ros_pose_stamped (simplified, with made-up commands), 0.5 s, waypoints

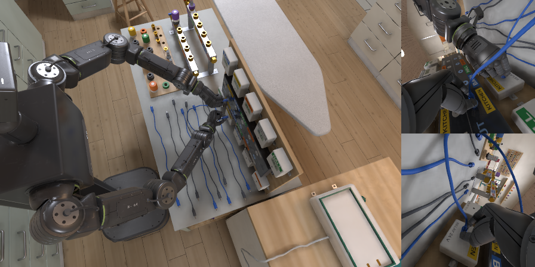R 651 104 64, 90 4 -43, -4 100 0, 0, tips 14 31 104, 14 50 105, 6 38 53, -9 36 47, -18 35 43. L 649 136 169, 90 -3 -44, 3 100 -1, 1, tips 14 -30 104, 13 -49 106, 6 -38 53, -8 -36 47, -18 -35 43. Base. Camera 381 -347 1046, 13 38 -92, 95 -31 0
right_pose: {position: {x: 0.6507, y: 0.1040, z: 0.0639}, orientation: {x: -0.017, y: 0.845, z: 0.013, w: 0.534}}
right_gripper: {position: 0.0002}
right_thumb: {thumb_x: 0.0145, thumb_y: 0.0309, thumb_z: 0.1038}
right_index: {index_x: 0.0136, index_y: 0.0498, index_z: 0.1047}
right_middle: {middle_x: 0.0058, middle_y: 0.0377, middle_z: 0.0525}
right_ring: {ring_x: -0.0086, ring_y: 0.0358, ring_z: 0.0469}
right_little: {little_x: -0.0181, little_y: 0.0347, little_z: 0.0429}
left_pose: {position: {x: 0.6489, y: 0.1360, z: 0.1688}, orientation: {x: 0.013, y: 0.847, z: -0.012, w: 0.531}}
left_gripper: {position: 0.0008}
left_thumb: {thumb_x: 0.0144, thumb_y: -0.0297, thumb_z: 0.1040}
left_index: {index_x: 0.0133, index_y: -0.0485, index_z: 0.1059}
left_middle: {middle_x: 0.0057, middle_y: -0.0377, middle_z: 0.0526}
left_ring: {ring_x: -0.0082, ring_y: -0.0357, ring_z: 0.0471}
left_little: {little_x: -0.0183, little_y: -0.0349, little_z: 0.0428}
base: {forward: 0.0000, left: 0.0000, turn_left: 0.000}

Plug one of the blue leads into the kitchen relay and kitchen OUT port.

right_pose: {position: {x: 0.6622, y: 0.1013, z: 0.0644}, orientation: {x: -0.016, y: 0.838, z: 0.012, w: 0.546}}
right_gripper: {position: 0.0000}
right_thumb: {thumb_x: 0.0153, thumb_y: 0.0550, thumb_z: 0.0925}
right_index: {index_x: 0.0182, index_y: 0.0248, index_z: 0.0917}
right_middle: {middle_x: 0.0058, middle_y: 0.0378, middle_z: 0.0525}
right_ring: {ring_x: -0.0087, ring_y: 0.0360, ring_z: 0.0466}
right_little: {little_x: -0.0178, little_y: 0.0347, little_z: 0.0429}
left_pose: {position: {x: 0.6609, y: 0.1379, z: 0.1704}, orientation: {x: 0.014, y: 0.839, z: -0.013, w: 0.543}}
left_gripper: {position: 0.0000}
left_thumb: {thumb_x: 0.0152, thumb_y: -0.0559, thumb_z: 0.0919}
left_index: {index_x: 0.0192, index_y: -0.0209, index_z: 0.0914}
left_ring: {ring_x: -0.0083, ring_y: -0.0351, ring_z: 0.0476}
left_little: {little_x: -0.0177, little_y: -0.0342, little_z: 0.0434}
